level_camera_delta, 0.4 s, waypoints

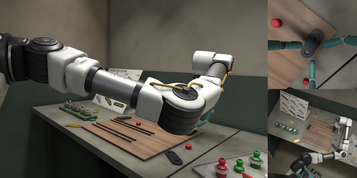R 245 268 743, -8 99 7, 75 10 -66, 48, tips 0 -30 167, 26 15 167, -26 15 167. Base. Camera 285, 0 13 99, 100 -2 0

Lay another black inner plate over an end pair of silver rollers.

R505504498500497499499t500500500i499499500m500500500 B500500500
